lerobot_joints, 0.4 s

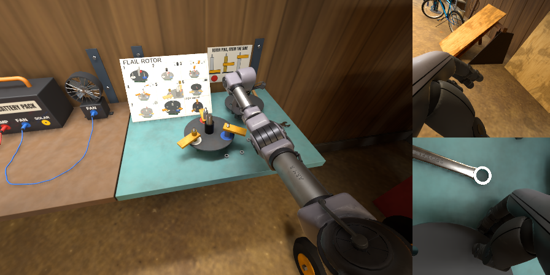R joints 57 51 38 22 -98 -148, 430 -804 35, 21 -67 -71, -23 68 -70, 4, tips 15 46 122, 22 66 126, 5 65 126, -13 68 122, -31 59 110. L joints 46 6 103 -55 -106 99, 537 461 248, 71 41 -57, 50 -87 0, 96, tips 15 12 123, 26 -105 124, 5 -106 125, -16 -106 122, -40 -102 103. Torso joints 305. Base. Head -58 45. Camera 202 -68 581, 37 -60 -71, -85 -53 0
{"right_j1.pos": 56.6, "right_j2.pos": 51.0, "right_j3.pos": 38.4, "right_j4.pos": 21.8, "right_j5.pos": -98.0, "right_j6.pos": -148.0, "right_grip.pos": 4, "right_thumb_x.pos": 15.1, "right_thumb_y.pos": 46.0, "right_thumb_z.pos": 122.3, "right_index_x.pos": 22.1, "right_index_y.pos": 65.9, "right_index_z.pos": 125.7, "right_middle_x.pos": 5.0, "right_middle_y.pos": 64.6, "right_middle_z.pos": 125.7, "right_ring_x.pos": -12.6, "right_ring_y.pos": 67.5, "right_ring_z.pos": 122.3, "right_little_x.pos": -30.6, "right_little_y.pos": 59.0, "right_little_z.pos": 109.6, "left_j1.pos": 45.6, "left_j2.pos": 6.0, "left_j3.pos": 103.4, "left_j4.pos": -55.3, "left_j5.pos": -105.9, "left_j6.pos": 98.5, "left_grip.pos": 100, "left_thumb_x.pos": 15.0, "left_thumb_y.pos": 12.0, "left_thumb_z.pos": 123.1, "left_index_x.pos": 25.9, "left_index_y.pos": -105.4, "left_index_z.pos": 124.4, "left_middle_x.pos": 5.0, "left_middle_y.pos": -106.2, "left_middle_z.pos": 125.3, "left_ring_x.pos": -16.1, "left_ring_y.pos": -106.4, "left_ring_z.pos": 121.7, "left_little_x.pos": -39.7, "left_little_y.pos": -102.0, "left_little_z.pos": 103.2, "t1.pos": 305.2, "forward.pos": 0.0, "left.pos": 0.0, "turn_left.pos": 0.0, "pan.pos": -58.2, "tilt.pos": 44.9}

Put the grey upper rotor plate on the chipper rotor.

{"right_j1.pos": 44.5, "right_j2.pos": 54.3, "right_j3.pos": 54.1, "right_j4.pos": 32.2, "right_j5.pos": -102.9, "right_j6.pos": -139.9, "right_grip.pos": 0, "right_thumb_x.pos": 19.3, "right_thumb_y.pos": 69.5, "right_thumb_z.pos": 109.6, "right_index_x.pos": 20.2, "right_index_y.pos": 45.0, "right_index_z.pos": 118.1, "right_middle_x.pos": 5.0, "right_middle_y.pos": 53.6, "right_middle_z.pos": 121.0, "right_ring_x.pos": -11.6, "right_ring_y.pos": 59.9, "right_ring_z.pos": 119.7, "right_little_x.pos": -30.5, "right_little_y.pos": 59.1, "right_little_z.pos": 109.6, "left_j1.pos": 45.5, "left_j2.pos": 6.1, "left_j3.pos": 103.5, "left_j4.pos": -55.2, "left_j5.pos": -105.9, "left_j6.pos": 98.5, "left_grip.pos": 100, "left_thumb_x.pos": 15.0, "left_thumb_y.pos": 11.9, "left_thumb_z.pos": 123.1, "left_index_x.pos": 25.9, "left_index_y.pos": -105.4, "left_index_z.pos": 124.4, "left_middle_x.pos": 5.0, "left_middle_y.pos": -106.2, "left_middle_z.pos": 125.3, "left_ring_x.pos": -16.1, "left_ring_y.pos": -106.3, "left_ring_z.pos": 121.7, "left_little_x.pos": -39.7, "left_little_y.pos": -102.0, "left_little_z.pos": 103.2, "t1.pos": 305.4, "forward.pos": 0.0, "left.pos": -0.1, "turn_left.pos": 0.0, "pan.pos": -58.2, "tilt.pos": 44.9}
